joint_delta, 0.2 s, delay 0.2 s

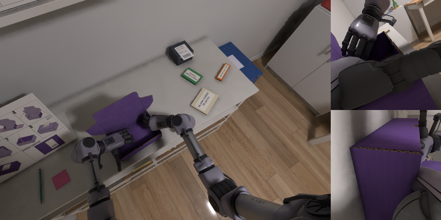R joints 4 -6 86 52 -56 -135, 542 -89 855, 81 13 -58, -13 99 3, 24, tips 15 27 125, 22 66 126, 5 66 125, -12 66 122, -32 67 109. L joints 15 -4 75 46 -85 -78, 463 88 824, -6 -23 -97, -21 96 -21, 76, tips 120 4 40, 24 -89 123, 5 -87 119, -14 -85 117, -42 -112 96. Torso joints 651. Base. Camera 215 -25 1662, 38 -18 -91, -42 -91 0

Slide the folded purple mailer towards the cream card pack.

R501510492526501475500t500500500i500500499m500500500r500500500l500499500 L502493487476507505499t500500500i500500501m500501502r500500501l500498499 T499 B516498487
